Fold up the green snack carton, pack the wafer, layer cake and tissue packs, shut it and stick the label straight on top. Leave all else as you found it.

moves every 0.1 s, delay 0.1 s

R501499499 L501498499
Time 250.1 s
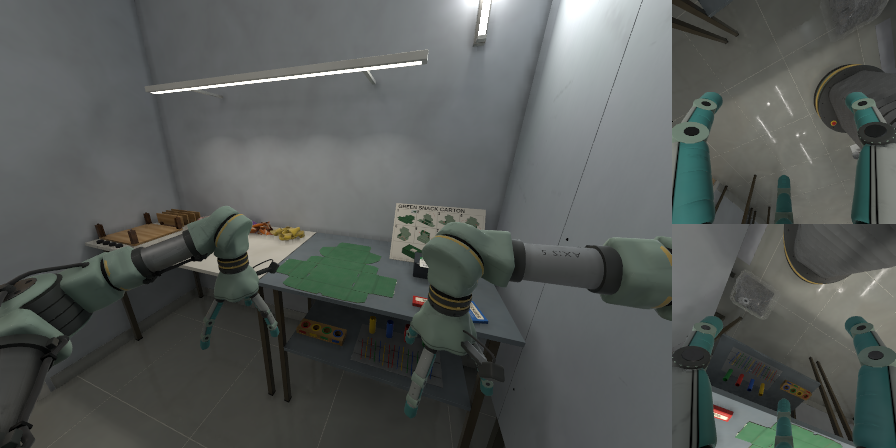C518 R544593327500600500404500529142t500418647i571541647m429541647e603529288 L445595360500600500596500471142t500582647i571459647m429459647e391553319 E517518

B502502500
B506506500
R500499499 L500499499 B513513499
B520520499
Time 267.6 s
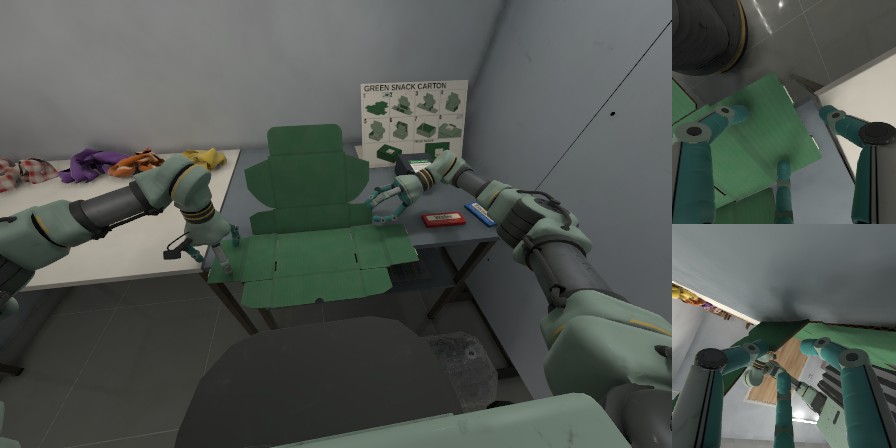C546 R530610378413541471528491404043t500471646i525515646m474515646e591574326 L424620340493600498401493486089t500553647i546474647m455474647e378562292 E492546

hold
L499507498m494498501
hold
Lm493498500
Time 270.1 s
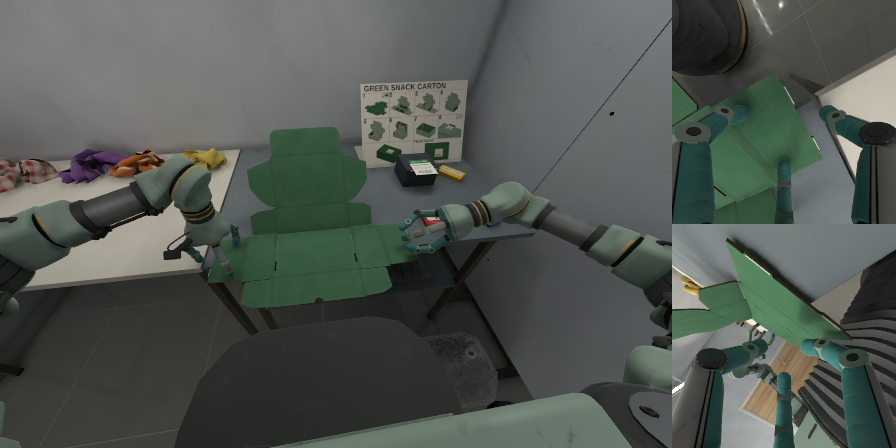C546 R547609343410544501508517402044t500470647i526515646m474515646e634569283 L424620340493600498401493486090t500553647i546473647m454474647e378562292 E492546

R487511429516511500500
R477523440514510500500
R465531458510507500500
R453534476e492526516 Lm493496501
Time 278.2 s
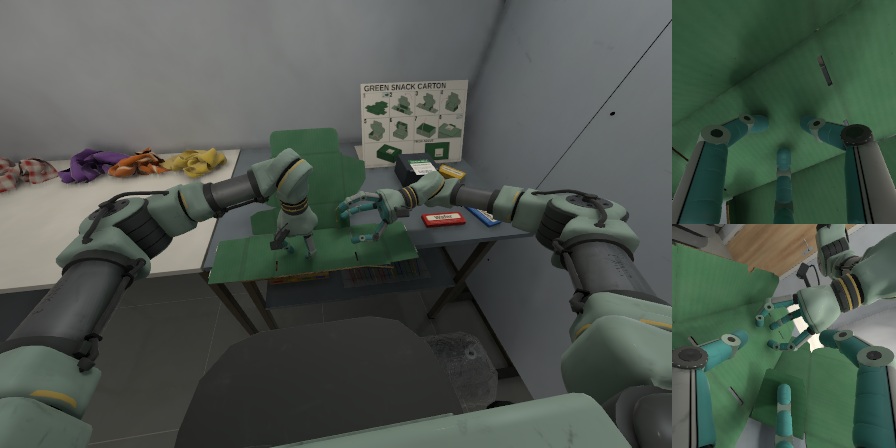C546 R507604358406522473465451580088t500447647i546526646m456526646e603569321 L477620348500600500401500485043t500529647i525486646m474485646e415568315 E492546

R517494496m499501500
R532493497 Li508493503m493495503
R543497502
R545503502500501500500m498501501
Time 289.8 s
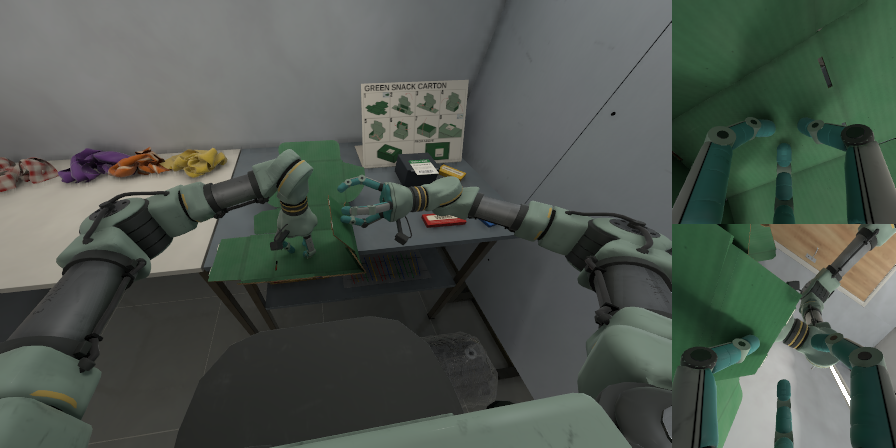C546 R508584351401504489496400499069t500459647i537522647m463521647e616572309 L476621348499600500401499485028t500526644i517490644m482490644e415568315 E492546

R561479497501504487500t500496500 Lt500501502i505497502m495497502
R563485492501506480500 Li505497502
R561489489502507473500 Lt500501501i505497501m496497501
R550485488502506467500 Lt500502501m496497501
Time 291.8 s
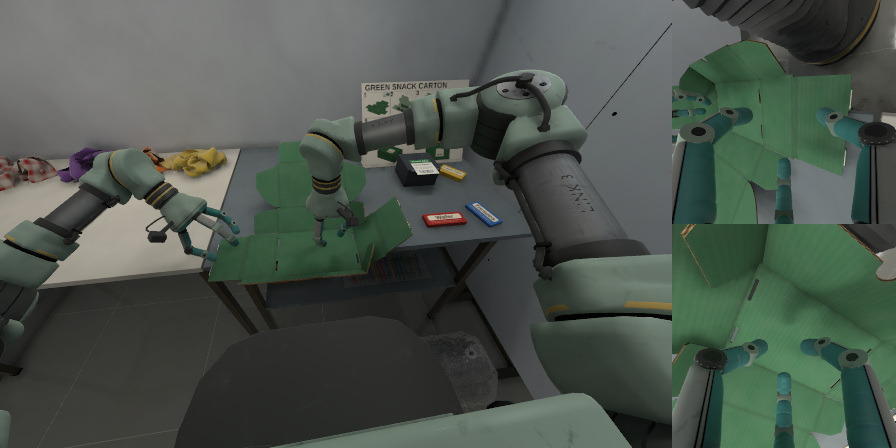C546 R494613350500600500401500489044t500470646i526515647m474515646e560532335 L431607343572568487441550437087t500552646i544474647m456475647e375577282 E492546

R499537498 L496504516480472457500
R500522498 L501507517482476463500
L503508514486480470500
R502509499 L503505509491487481500
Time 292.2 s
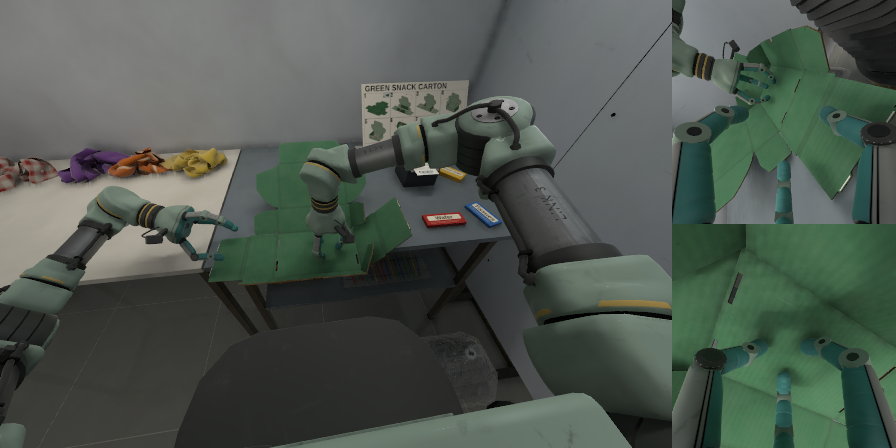C546 R494621350500600500401500489043t500470646i526514646m474514646e558537336 L430608348595531500483551416089t500553646i546474647m454474647e378590278 E492546

hold
Rt500504499i495498499m504498499
Rt500507498i491496497m509495497
Rt500510497i488494496m512494496
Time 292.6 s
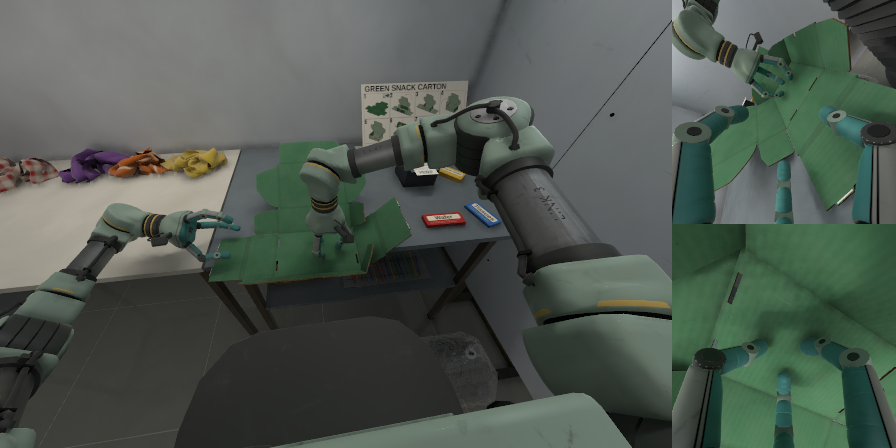C546 R494621350501600500401501489039t500471645i523513645m477514645e558538336 L431609350597523505493549413089t500553646i546474647m454474647e379594277 E492546

Ri490495497m510494497 L502499500
Rt500497502i507504503m493504503 L501500502500501500500
Rt500495503 L499505512500503500500
Rt500495504 L499510524500505500500
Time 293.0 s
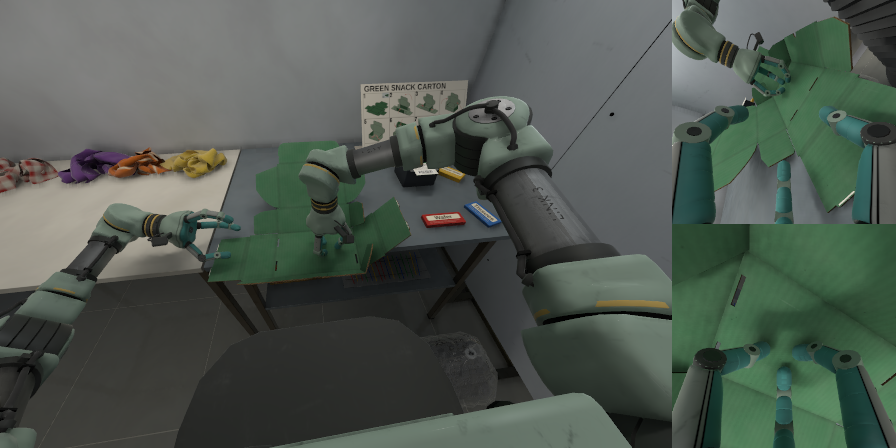C546 R494621350502600500401502489032t500472645i520511644m481511644e557537337 L430609351597523504492549413089t500553646i546474647m454474647e380593278 E492546

Rt500495503i508505503m492505503 L510512533500506500500
Rt500496503i507505503m492505503 L524512534500505500500
Ri507505503 L536508525
Ri507505503m492505503 L539502513500502501500
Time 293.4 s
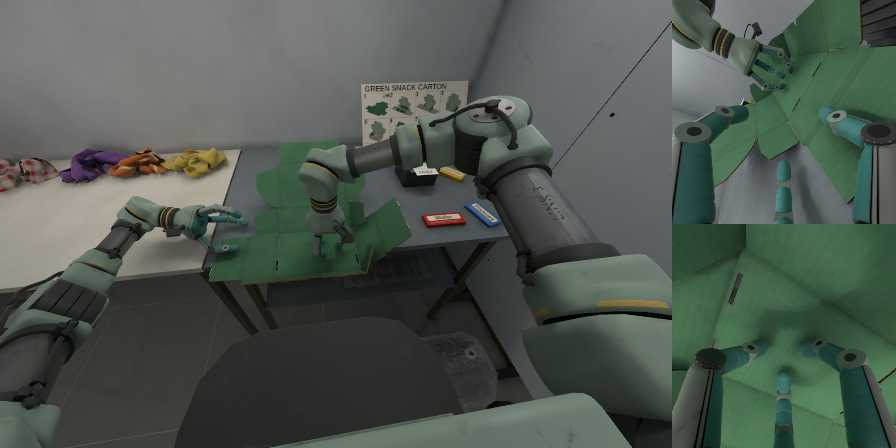C546 R494621350501600500401501489039t500471646i523513645m477513646e557537336 L435613360598522498488549414089t500553646i546474647m454474647e391590293 E492546

Ri508505502 L532490495
Ri508505503m492504503 L524479482e489517479
Rt500495502 L519473476e484517474
Ri508505503m491505503 L514478480e489512481
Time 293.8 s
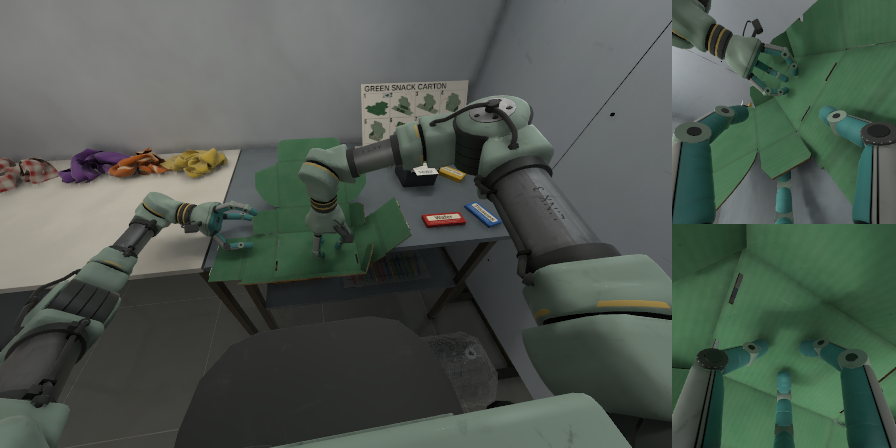C546 R493620350501600500401501489041t500471647i525514646m476514646e558537336 L444609358597523497486549414090t500553646i546474647m453473646e389594289 E492546

hold
Lm503500500
Rm491506502
L502498499
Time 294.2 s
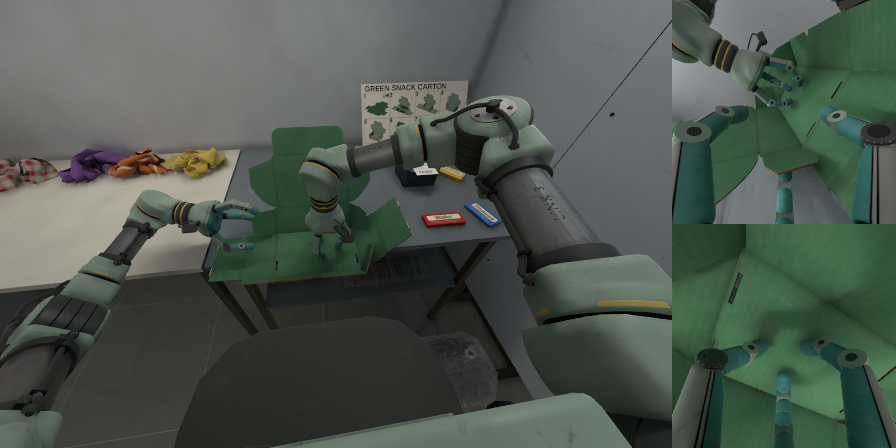C546 R493620350501600500401501489042t500471647i525514646m475514646e558537336 L446606355597523498487549414091t500552646i546474647m452474646e388595286 E492546

Rt500495501i508506502 Lm504499500
hold
Ri509506502 Lm505499500
R501499500500500500500i509506503m492505503 L501499500
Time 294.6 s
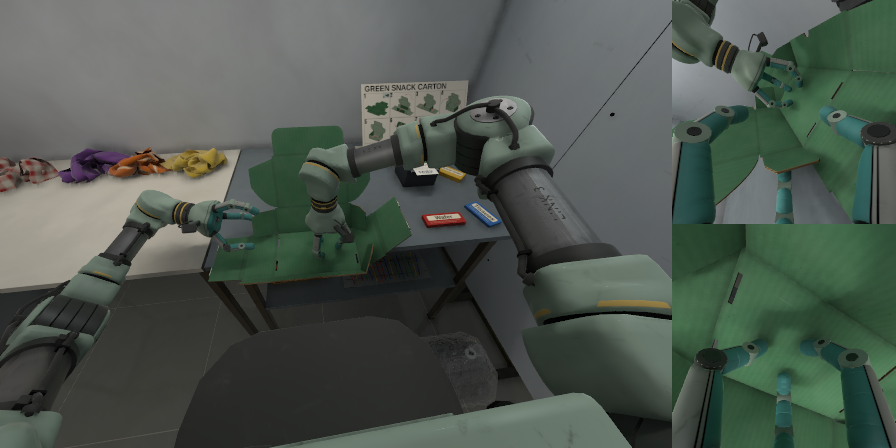C546 R493620350500600500401500489044t500470646i525515646m474515646e558537336 L446606355597523498487549414090t500552646i546474647m453473646e388595286 E492546

hold
hold
Rt500501500m494503502 Lm504500500
Rt500503499i505504502 Lm504500501
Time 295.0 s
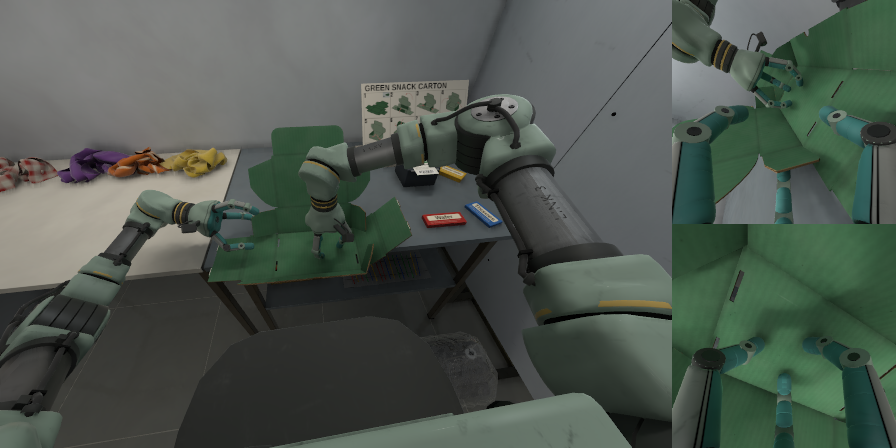C546 R493620350500600500401501489051t500466648i529516648m471517648e558537336 L446606355597523498487549414090t500552646i546474647m454473646e388595285 E492546

R502504497t500504499m496502501 L503497497
R503510495i503503501 L505495495
R504513495499499500500i502502501m498501501 L511492492m503500500
R504513495499499500500i502502501m499501500 L518489490
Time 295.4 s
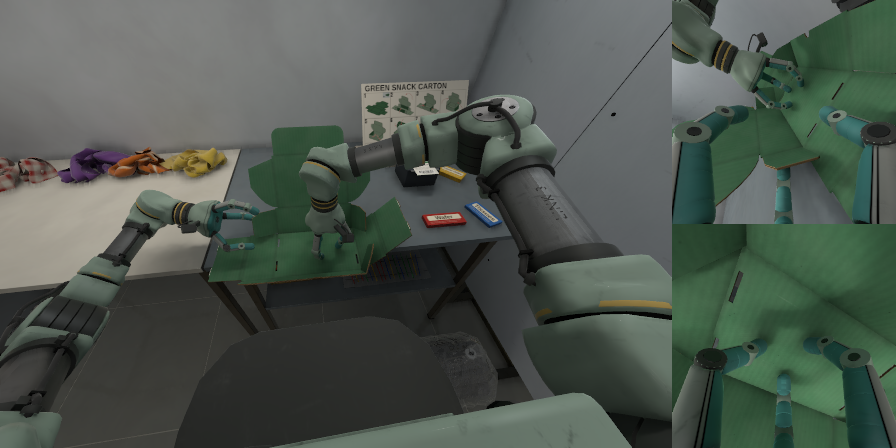C546 R493620350500600501401500489049t500470647i528517647m469517648e559537336 L447605354597523498487549414089t500552646i546474647m455473647e387596285 E492546

Ri502502501m501501500 L524489492
Rm502501501 L528490496m502500500
Ri502501502m504500501 L530493501
Rm505500501 L532497506
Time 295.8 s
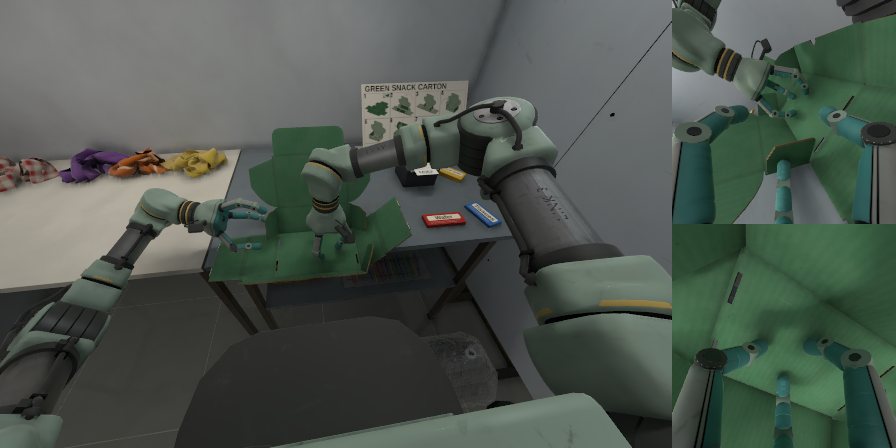C546 R494620350499600501401499489049t500470647i528517647m469517647e559538336 L454602352597523498487549414089t500552646i546474647m455474647e388598285 E492546

Ri501500502m506499500 L531502510
Rm507499500 L529506512
Rm508499500 L522507510m500499499
Ri500499502m509498500 L514505507m499499499
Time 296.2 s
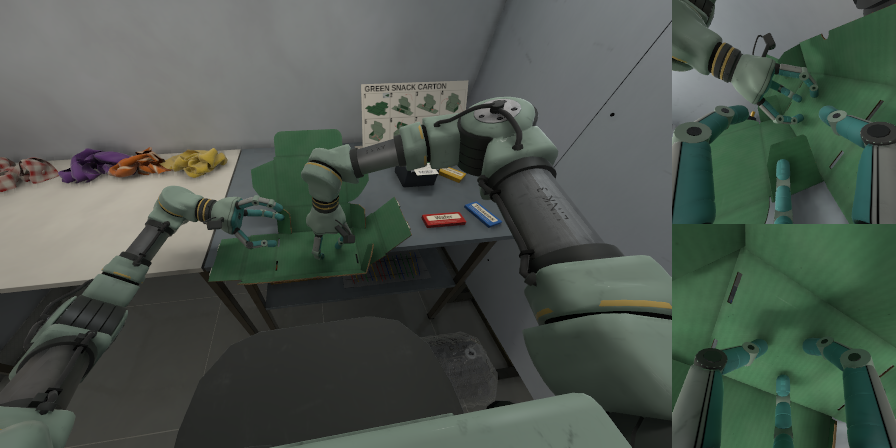C546 R493620350499600501401499489049t500470647i528517647m469517647e559538336 L463603356597523497486549414087t500552646i546474647m457474647e393599288 E492546

Ri500499501m510498499 L500499501m498499499
Ri499499501m511498499 L484492494m497499500
Ri499499501 L468491491m497499500
Ri498498501m509498499 L457495492m496499501
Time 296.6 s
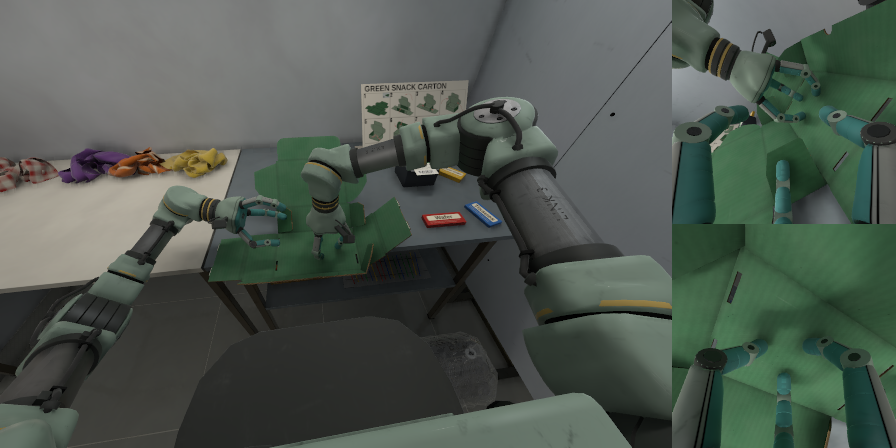C546 R493620350499600500401499489044t500470646i528517647m476515647e559538336 L460603355597523498486549414089t500553646i546474647m456473646e392598288 E492546

Rt500499500 L455502489500498500500t500491500i493504500m508506500
Rm504499499 L458509481500494500500t500488500i490506500m510507500
Ri499497501m502500499 L461514468500490500500t500488500i490506500m510506500e471514449
Rm500501500 L463517456500486500500t500488500i490506500m510506500e468520432
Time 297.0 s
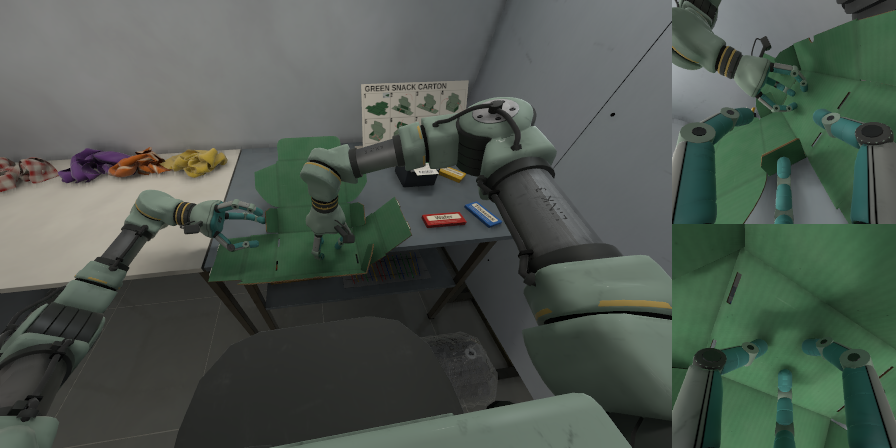C546 R493620350499600500401499488041t500470646i527516646m479514646e559538336 L446605350597523502491549413069t500542646i538478647m463479646e384598279 E492546

Ri499497502m499501500 L467519446500485500500t500489500i489506500m510506500
Ri499497502m497501501 L473520439500486500500t500497499i495503499m504502499
Rt500499501m497501501 L486520437500487500500t500487496i483510494m517510494
Ri499497502m496502501 L502518437500489500500t500499500i498501500m502501500
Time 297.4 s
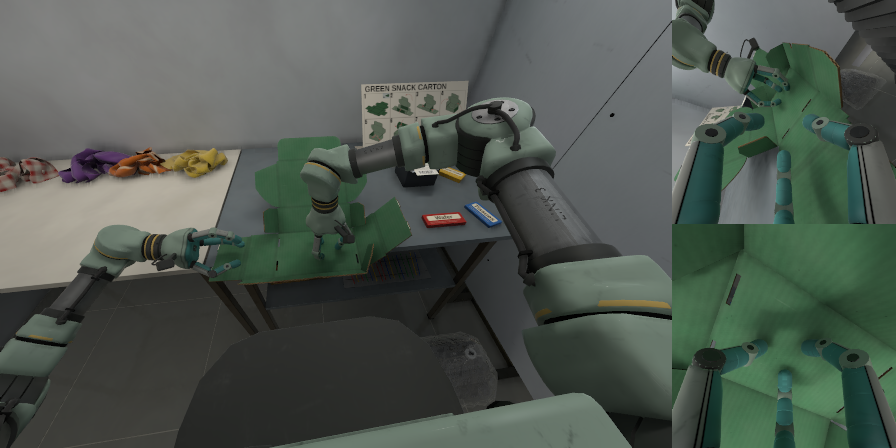C546 R494621350499600499401499488041t500470646i525516646m478514646e559538337 L437611334596523518504549413046t500531645i526485645m473485645e374603254 E492546

Ri500496502m496502501 L519514451500492500500t500489498i486508496m513508496
Rt500499501m495502501 L533509471t500503502i504498503m496498503
Rm495502501 L535498498t500494499i492505498m508504498
Rm495502501 L528486521499501500500t500505502i507496503m494496503
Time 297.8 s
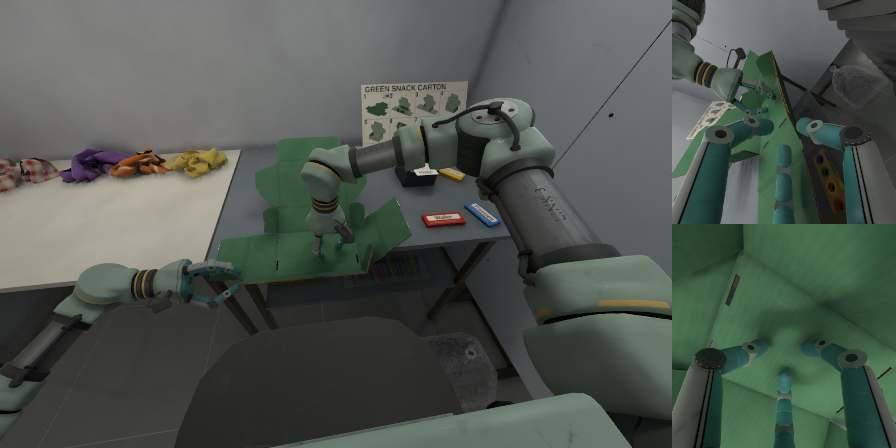C546 R494621350499600499401499488042t500470646i525516647m476515646e559538337 L444615322594523524511549414033t500526645i521488645m479488645e373606240 E492546

Rt500499501i501496501 L519478534500502500500m495497502e512505542
Rm496502501 L514478534500503500500i507496502
Ri502496501m496502501 L516482529500503500500t500502501
L520485524500503500500
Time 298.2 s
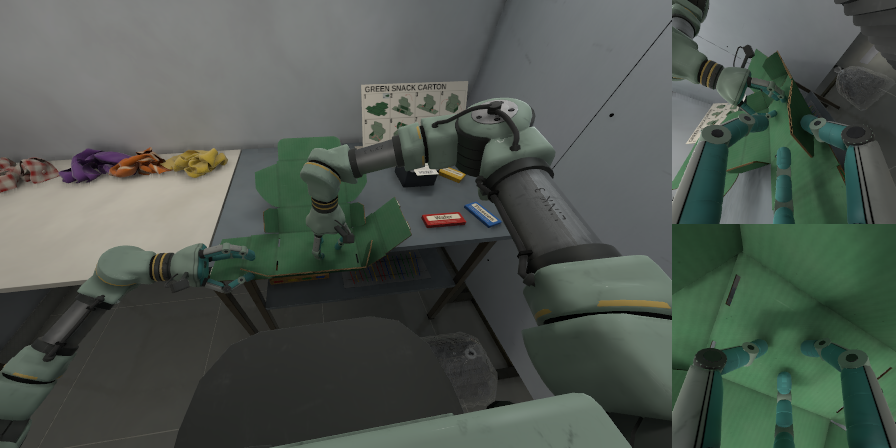C546 R494620350500600499401500489043t500470646i525516646m475515646e559538337 L449609332595523522508549413044t500531647i526485647m475485647e376607252 E492546

Ri502495502m495502502 L525488519500503500500
Rt500499502 L528491515500503500500
L531494510500505500500
Ri503495501 L533497505500508500500t500499499
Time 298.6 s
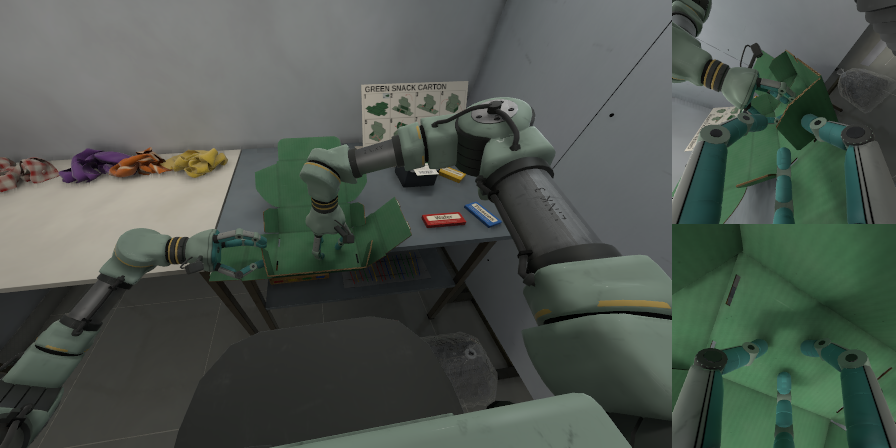C546 R494620350500600500401500489043t500471647i525516647m474515647e559538337 L457606337596523518505549413045t500531647i526485647m475485647e380607261 E492546

Rt500498501 L534500501500511500500t500498499
Rm496501501 L532503497500512500500
L526504495499510500500
Ri504494501 L517503496
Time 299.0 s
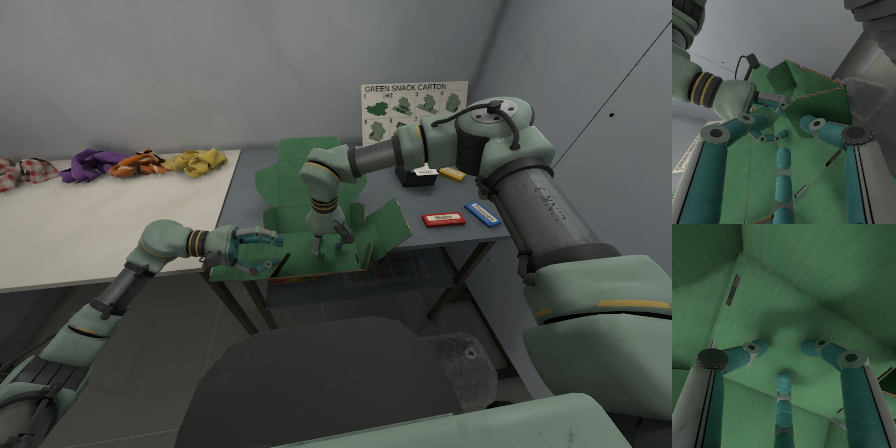C546 R493620350500600500401500489044t500471647i525516647m474515646e558538337 L466607336597522507495549413043t500529646i526485647m475485647e385608268 E492546

L501499499500500500500
L483494503500493500500
Rt500497500 L466493503500488501500
L454495498500486501500t500501501e478495466
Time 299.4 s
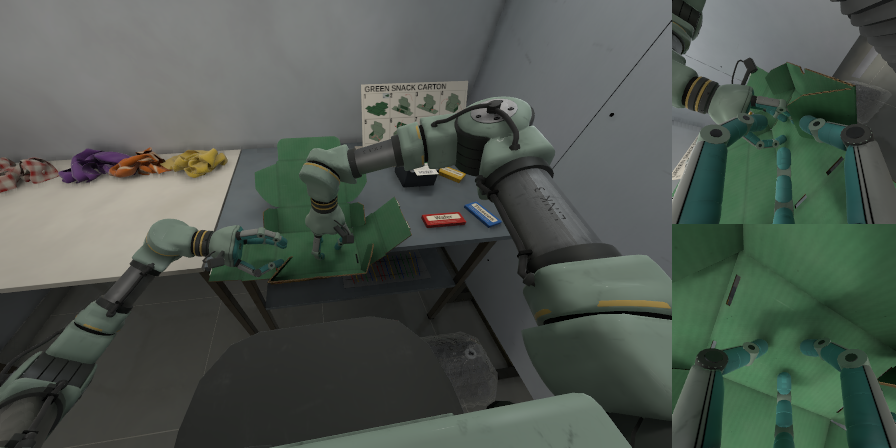C546 R493620350500600500401500489043t500470647i525515647m474515646e558538337 L463606337597522510498549413043t500529646i526485647m475485647e383608266 E492546

Ri504495501 L452500492500488500500e477494462
Rt500498501 L455504487500492500500e480495464
L457504496500498500500t500508500i507496500m493496500
Ri505496501 L455500513500506500500t500516500i514492500m485492500
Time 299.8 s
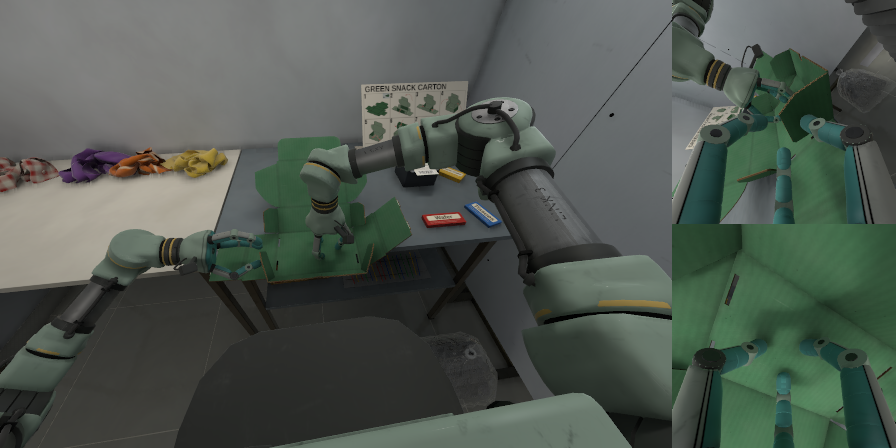C546 R493620350499600500401499489044t500470646i525514646m474515646e559538337 L449606334595523520507549413047t500532647i527485647m473484647e377606256 E492546

Rm496502502 L454496529500511500500t500521500i519489500m481489500
L457493536500513500500
Ri505497501 L467493530500511500500
Ri505497502 L480494519
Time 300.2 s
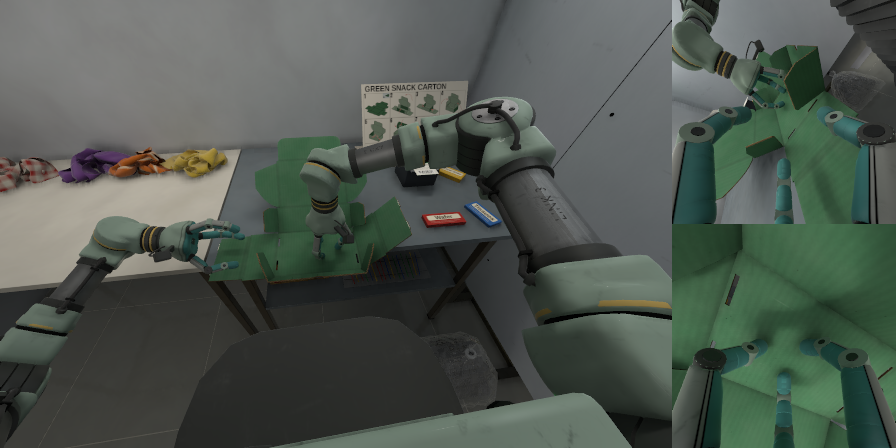C546 R493620350500600500401500489044t500470646i526514646m474515646e559538337 L435606343597522509497549413087t500552647i545474647m456474647e377598268 E492546

hold
hold
Ri505498502
hold
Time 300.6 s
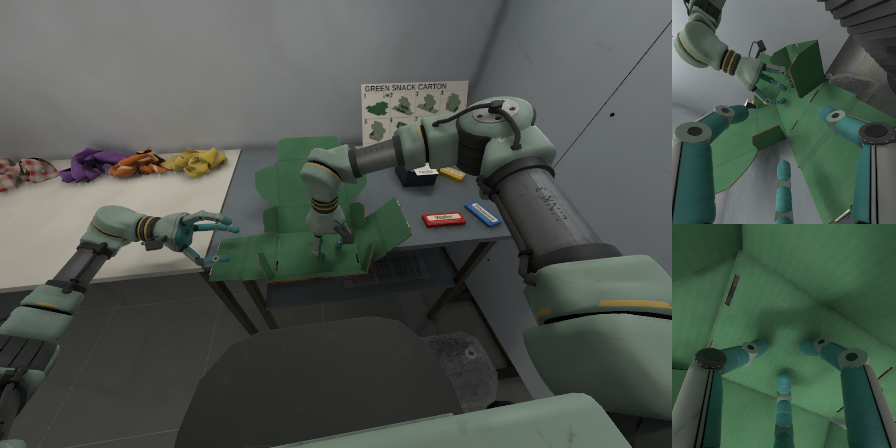C546 R493620350499600500401499489044t500470646i526514646m474515646e559538337 L433605345597523506494549413089t500552647i546474647m455474647e377596271 E492546

hold
Rt500498502m496501503
hold
Ri506499502 L502500501
Rm496501502
hold
Rt500497501
hold
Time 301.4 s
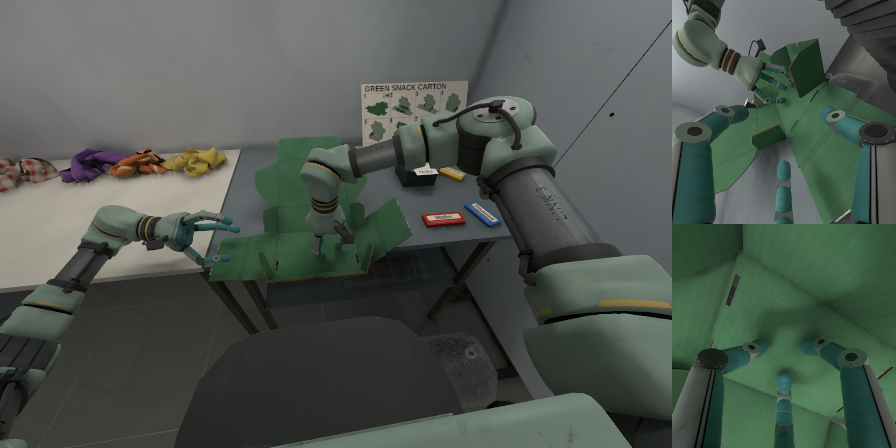C546 R493620350500600501401500489043t500470647i526514647m474515647e559537337 L433605345597523506494549413089t500552647i546474647m455474647e377596272 E492546

hold
Ri506500502 Lt500504500i503498500m497498500
Lt500519499i515491499m484491499
Lt500539492i533481493m466481493
Lt500546483i542476484m459476485
Rm495500501 Lt500535483i534480482m466480482
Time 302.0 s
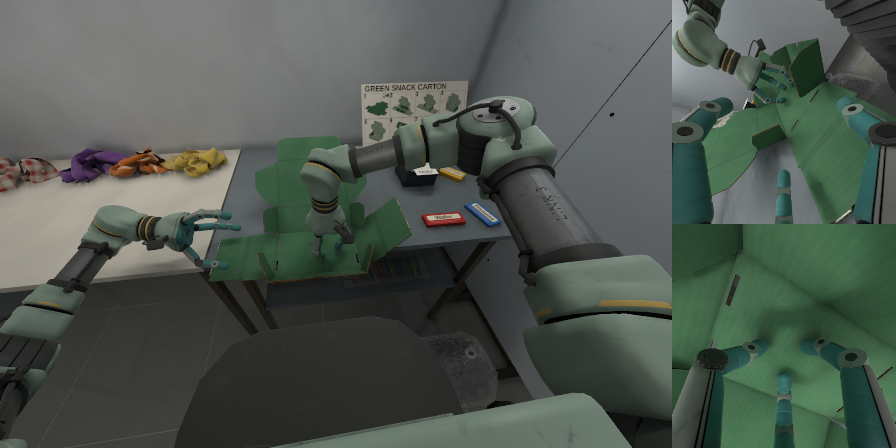C546 R493620350500600501401500489043t500471647i526514647m474515647e559537337 L433605345597523506494549413142t500589640i576456642m424456642e377596272 E492546

Rt500496500i506501501 Lt500519487
Lm491495493
Ri506501502 Lt500507494
hold
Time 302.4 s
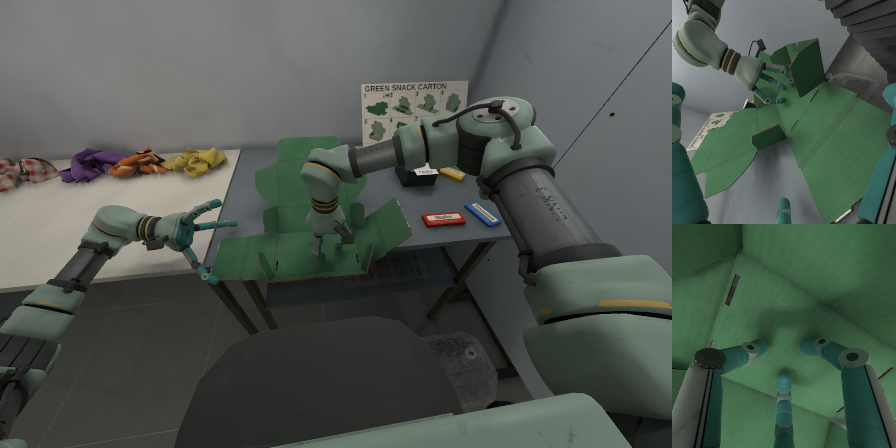C546 R493620350499600501401499489044t500470646i526514646m474515646e559538337 L433605345597523506494549413142t500609628i593446630m405445629e377596271 E492546

L503499501t500497502i499501501m503502503
Rt500497502i505502503 L513500506500501500500t500497501i496502503
L526501512t500498501i499501501m502501502
L539501518500502500500t500498502i495503504m504502503
